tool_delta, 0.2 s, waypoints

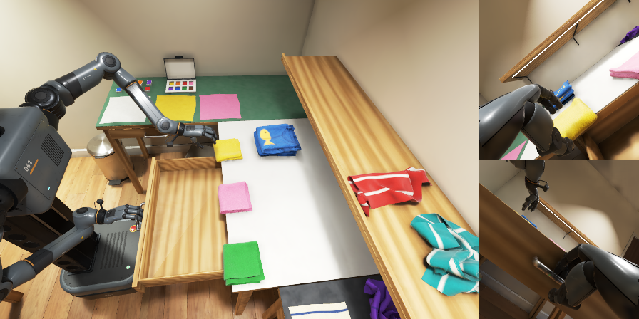R -411 1011 480, 73 68 7, 68 -73 7, 29, tips 17 24 124, 26 69 125, 6 69 125, -15 70 121. L -117 847 799, 52 85 5, -85 52 -8, 60, tips 17 -8 124, 27 -85 124, 6 -85 124, -16 -85 121. Base. Camera 1721, 4 77 64, 100 -5 0

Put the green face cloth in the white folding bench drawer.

R496504482500500500501t500500500i500500500m500500500r500500499 L500499500500500500499t500500500m500499500r500500500 B500500500
